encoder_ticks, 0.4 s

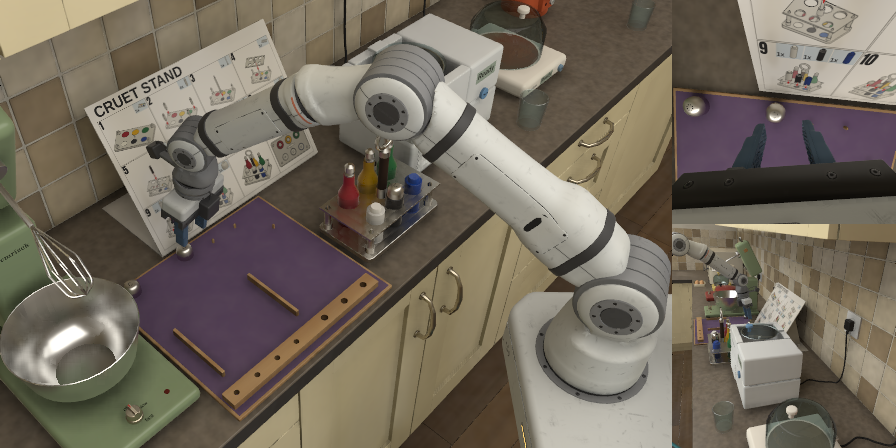R joints 22 51 74 -4 43 11, 709 -273 73, 17 -12 -98, -51 -86 1, 43. Torso joints 580. Base. Camera 450 650 1011, 0 -71 -70, -100 -1 1
2299,2632,2895,2006,2533,2174,43,580,0,0,2048

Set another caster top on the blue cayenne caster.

2290,2674,2840,2004,2545,2192,43,580,0,0,2048
